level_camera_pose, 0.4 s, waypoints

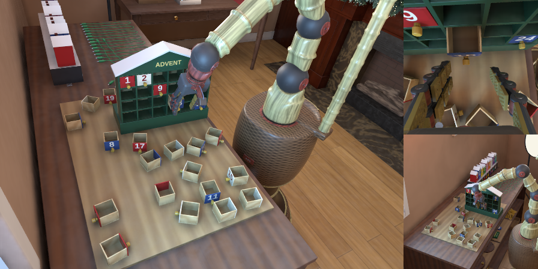R 0 625 877, -18 91 39, 91 0 41, 59. Camera 778, 7 65 76, 99 -11 0
R500656469482591539591500541059

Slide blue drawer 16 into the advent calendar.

R500656477482591538591500541059
